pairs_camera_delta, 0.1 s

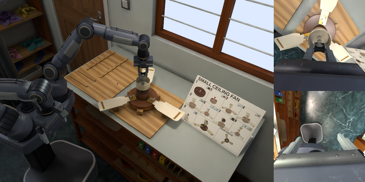R -339 161 992, 1 72 69, -39 64 -66, 110. L 37 -105 1456, 0 73 69, 100 1 -1, 34. Base. Camera 1201, -1 -72 -69

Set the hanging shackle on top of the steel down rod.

R: position x=+0 y=+0 z=+0 rotation rx=+0.0 ry=+0.0 rz=+0.0 | L: position x=-1 y=+4 z=+5 grip=-34 | base forward=+0 left=+0 turn_left=+0.0
